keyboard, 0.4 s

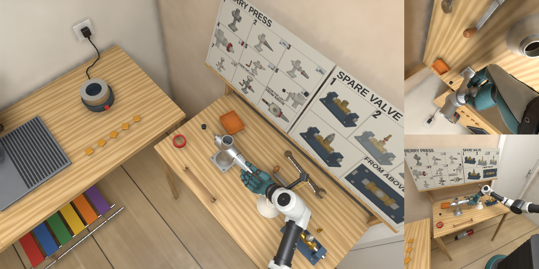R 167 986 373, -65 4 76, 15 98 9, 18, tips 16 31 124, 21 61 124, 3 67 125, -13 59 122, -28 61 109. Base. Camera 1968, 0 89 46, 100 0 0

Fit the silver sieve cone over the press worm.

> thumb 0 -19 6 index 0 8 2 middle -1 14 5 ring 0 2 0 little -1 2 0
